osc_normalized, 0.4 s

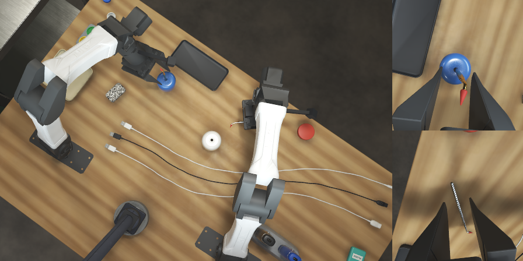R 470 -200 57, -4 -4 -100, -82 -57 6, 35. L 403 140 81, 1 -45 -90, -100 -2 0, 45. Camera 184 -101 1281, 11 6 -99, 53 -85 1

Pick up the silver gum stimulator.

[0.013, 0.036, -0.146, -0.003, -0.002, 0.052, 0.07, 0.043, 0.198, 0.362, 0.007, -0.009, 0.009, -0.34]
